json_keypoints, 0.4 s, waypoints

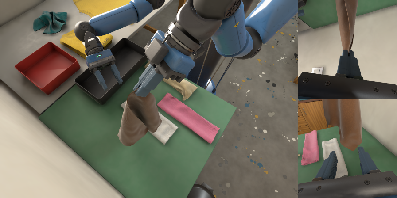R 563 -157 965, 34 86 -38, 94 -32 13, 51. L 610 26 1169, 63 -23 -74, 47 88 12, 2. Base. Camera 763 158 1503, -38 -28 -88, -60 80 1
{"right": {"points": [521.7, -260.5, 1010.8, 529.9, -146.2, 960.5, 596.3, -168.7, 969.9]}, "left": {"points": [534.7, 54.3, 1258.4, 615.0, 36.0, 1170.5, 604.8, 16.8, 1167.9]}, "base": [0.0, 0.0, 0.000]}

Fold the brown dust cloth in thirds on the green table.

{"left": {"points": [534.6, 54.2, 1258.5, 615.3, 36.5, 1170.6, 604.6, 16.3, 1167.9]}, "base": [0.1, 0.0, 0.000]}
